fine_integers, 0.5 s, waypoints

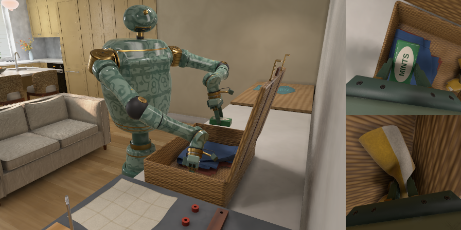R 507 -168 820, 20 -52 -83, 49 -68 55, 18. L 397 223 985, 24 9 -97, 33 -94 0, 54. Base. Camera 1062 -855 1405, -65 70 -30, 73 68 -1
50739,-16807,82017,24404,7290,571,1779,39744,22339,98547,-30276,-5204,-3918,5424,0,0,0

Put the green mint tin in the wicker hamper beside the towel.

50385,-16713,81935,23309,10031,1492,1458,39751,22346,98577,-30274,-5202,-3924,4161,2,-4,0
